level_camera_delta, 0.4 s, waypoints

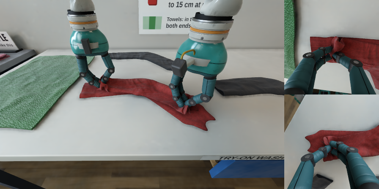R 110 199 213, 0 100 0, -72 0 69, 0, tips 0 -9 146, 12 2 147, -12 4 147. L -134 200 304, -1 100 0, 99 1 16, 0, tips 0 9 145, 12 -5 146, -12 -5 146. Base. Head 0 40. Camera 1048, 0 64 77, 100 0 0

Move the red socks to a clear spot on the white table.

R502500498500500500519t500484499i500521500m500518500 L497500499500500500521t500517500i500480500m500480501 B500500500
